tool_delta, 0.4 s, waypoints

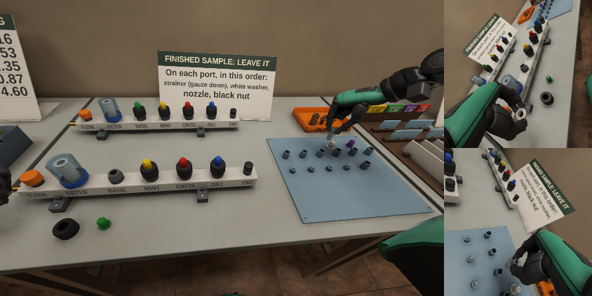R 341 289 402, 0 100 0, -74 0 68, 0, tips 15 35 124, 17 56 126, 6 44 65, -10 41 58, -22 40 53. L -392 291 148, 1 100 0, -63 1 -78, 18, tips 15 -29 124, 24 -63 126, 6 -63 125, -10 -42 57, -22 -41 52. Base. Head -19 36. Camera 408, 3 69 72, 100 -5 0

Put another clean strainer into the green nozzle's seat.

R541530450500500500500t501514495i502485494m500501498r500500500l500500499 L499500501500500500485t500495499i500502499m500503499r500501500l500500500 B500500500
